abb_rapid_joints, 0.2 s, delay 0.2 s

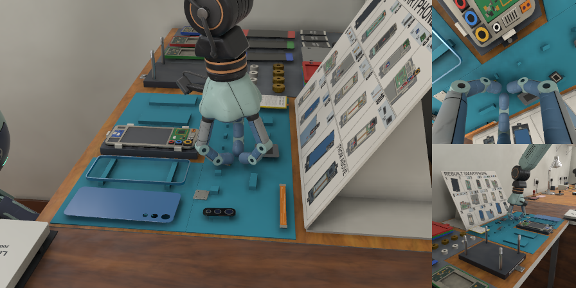R joints 12 31 97 12 36 -50, 511 -92 6, 11 6 -99, 87 48 12, 12, tips 0 -13 132, 12 7 133, -12 7 132. Torso joints 155. Base. Camera 559 -768 399, -11 87 -47, 99 12 0
MoveAbsJ [11.9,30.9,97.3,11.9,36.0,-49.7], vmax, fine, tool0;
g_MoveTo 11.6;
Set_thumb [0.0,-13.5,132.2];
Set_index [11.8,7.3,132.8];
Set_middle [-12.2,7.1,132.1];
Set_torso [154.7];
Set_base [0.0,0.0,0.0];

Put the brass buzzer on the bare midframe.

MoveAbsJ [11.6,30.0,97.2,9.8,37.1,-43.2], vmax, fine, tool0;
g_MoveTo 12.6;
Set_thumb [0.0,-14.4,132.7];
Set_index [11.6,7.3,132.9];
Set_middle [-12.1,7.8,132.5];
Set_base [0.1,0.0,0.0];
